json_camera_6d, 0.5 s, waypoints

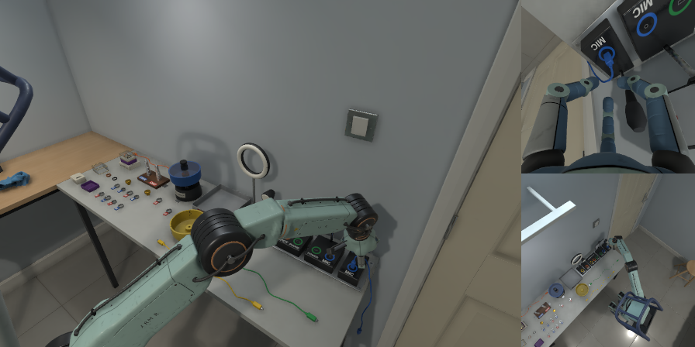R 311 247 895, 29 60 75, 14 -80 58, 32, tips 0 -24 147, 21 12 147, -21 12 147. Base. Camera 818, -1 -84 -54
{"arm": {"position": [0.311, 0.247, 0.895], "rotation": [-0.945, 0.068, 0.319, 0.139, -0.799, 0.585], "gripper": 0.032, "thumb": [0.000, -0.024, 0.147], "index": [0.021, 0.012, 0.147], "middle": [-0.021, 0.012, 0.147]}, "base": [0.000, 0.000, 0.000]}

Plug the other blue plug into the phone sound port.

{"arm": {"position": [0.324, 0.282, 0.930], "rotation": [-0.938, 0.082, 0.337, 0.127, -0.823, 0.553], "gripper": 0.032, "thumb": [0.000, -0.024, 0.147], "index": [0.021, 0.012, 0.147], "middle": [-0.021, 0.012, 0.147]}, "base": [0.000, 0.000, 0.000]}
